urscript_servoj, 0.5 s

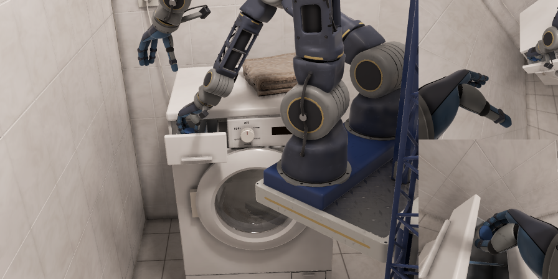R joints 5 58 25 103 32 -24 -55, 773 16 805, 9 -6 -99, 94 34 7, 29, tips 13 20 104, 18 62 105, 3 63 105, -10 57 102. L joints 15 -3 -3 125 26 25 -39, 599 222 1124, 0 0 -100, -100 0 0, 81, tips 13 10 103, 18 -89 104, 3 -89 105, -11 -90 102. Torso joints 547. Camera -357 924 1500, 67 -59 -45, -68 -73 -7
servoj([0.0841, 1.0100, 0.4377, 1.7949, 0.5671, -0.4155, -0.9680]) # right
rq_move(162) # right
set_thumb([0.013, 0.020, 0.104]) # right
set_index([0.018, 0.062, 0.105]) # right
set_middle([0.003, 0.063, 0.105]) # right
set_ring([-0.010, 0.057, 0.102]) # right
servoj([0.2694, -0.0583, -0.0586, 2.1796, 0.4614, 0.4423, -0.6891]) # left
rq_move(0) # left
set_thumb([0.013, 0.010, 0.103]) # left
set_index([0.018, -0.089, 0.104]) # left
set_middle([0.003, -0.089, 0.105]) # left
set_ring([-0.011, -0.090, 0.102]) # left
set_torso([0.547])

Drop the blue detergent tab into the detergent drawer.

servoj([0.1126, 1.1296, 0.4598, 1.7372, 0.4928, -0.4612, -0.9651]) # right
rq_move(209) # right
set_thumb([0.013, 0.023, 0.104]) # right
set_index([0.018, 0.060, 0.105]) # right
set_middle([0.003, 0.061, 0.105]) # right
set_ring([-0.010, 0.058, 0.102]) # right
servoj([0.2700, -0.0597, -0.0582, 2.1777, 0.4578, 0.4455, -0.6853]) # left
set_torso([0.546])
